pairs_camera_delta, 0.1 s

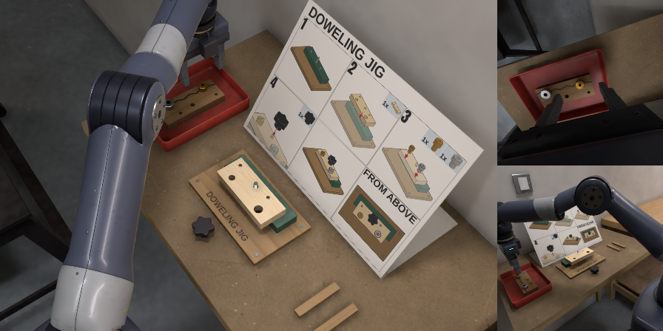R -96 -194 1330, 0 57 82, 82 -47 33, 72. Base. Camera 1055, 0 -58 -82

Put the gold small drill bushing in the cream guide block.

position x=+0 y=+10 z=+15 grip=-30 | base forward=+0 left=+0 turn_left=+0.0
